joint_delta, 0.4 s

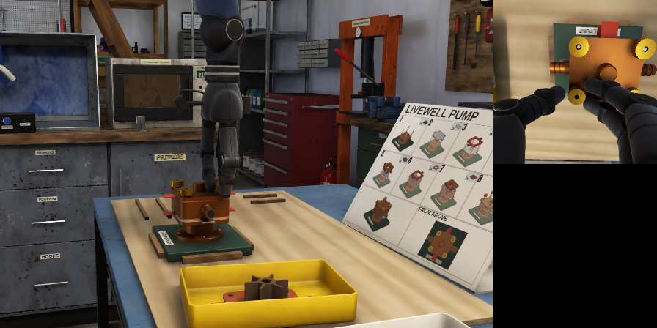R joints 117 23 -113 125 -67 14 112, 589 -28 134, 0 0 -100, 22 98 0, 25, tips 0 -25 176, 15 23 178, -15 23 178. Torso joints 656. Base. Camera 152 -927 331, 47 87 -16, 88 -47 1

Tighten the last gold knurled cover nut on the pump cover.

R523491471501532505057502t500500500i500501500m500501500 B500500500
